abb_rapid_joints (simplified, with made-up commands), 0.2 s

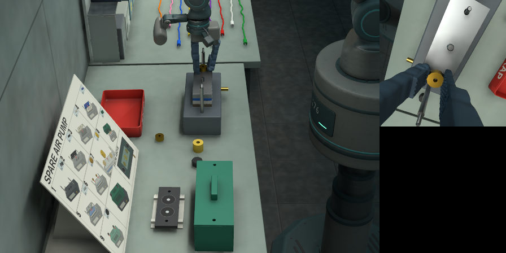R joints 25 31 115 0 34 76, 473 -211 130, 0 0 -100, 98 -20 0, 23. Torso joints 264. Camera 965 1348 1146, -22 -77 -60, -95 30 -2
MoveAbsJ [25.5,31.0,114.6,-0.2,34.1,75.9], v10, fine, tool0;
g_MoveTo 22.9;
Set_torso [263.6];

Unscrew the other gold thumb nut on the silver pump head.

MoveAbsJ [24.9,30.7,115.1,-0.1,34.0,46.5], v30, fine, tool0;
g_MoveTo 0.0;
